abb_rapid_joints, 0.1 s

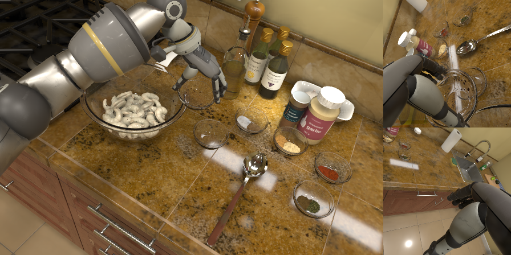R joints 161 14 -70 106 -68 108 -81, 361 57 1335, 0 0 -100, 100 0 0, 81, tips 13 -10 103, 18 89 104, 3 90 105, -11 90 102, -24 88 86. L joints 80 68 -27 61 81 -88 -40, 612 585 1064, -5 7 -100, -92 38 7, 81, tips 11 10 103, 18 -88 105, 3 -84 105, -11 -81 102, -23 -80 89. Torso joints 197. Camera 419 105 1522, 25 62 -74, 96 -24 13
T_ROB_R: MoveAbsJ [161.0,13.5,-69.8,106.3,-68.2,107.7,-81.1], vmax, fine, tool0;
T_ROB_R: g_MoveTo 80.6;
T_ROB_R: Set_thumb [12.5,-10.3,103.3];
T_ROB_R: Set_index [17.8,89.0,104.3];
T_ROB_R: Set_middle [3.3,89.6,105.3];
T_ROB_R: Set_ring [-10.6,89.9,102.2];
T_ROB_R: Set_little [-23.7,87.8,85.8];
T_ROB_L: MoveAbsJ [80.4,68.2,-26.7,60.7,80.5,-88.4,-39.5], vmax, fine, tool0;
T_ROB_L: g_MoveTo 80.6;
T_ROB_L: Set_thumb [11.4,10.3,103.2];
T_ROB_L: Set_index [17.7,-87.5,104.8];
T_ROB_L: Set_middle [3.5,-84.3,105.2];
T_ROB_L: Set_ring [-10.7,-81.5,102.3];
T_ROB_L: Set_little [-23.3,-79.9,89.4];
Set_torso [197.0];

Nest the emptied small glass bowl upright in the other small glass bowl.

T_ROB_R: MoveAbsJ [161.0,13.5,-69.7,106.3,-68.1,107.7,-81.1], vmax, fine, tool0;
T_ROB_L: MoveAbsJ [80.5,62.8,-26.2,54.4,81.9,-86.4,-41.8], vmax, fine, tool0;
T_ROB_L: g_MoveTo 68.5;
T_ROB_L: Set_thumb [11.2,-16.9,107.2];
T_ROB_L: Set_index [16.3,-75.9,108.0];
T_ROB_L: Set_middle [4.8,-76.1,105.3];
T_ROB_L: Set_ring [-10.4,-77.3,102.5];
T_ROB_L: Set_little [-23.4,-79.9,89.4];
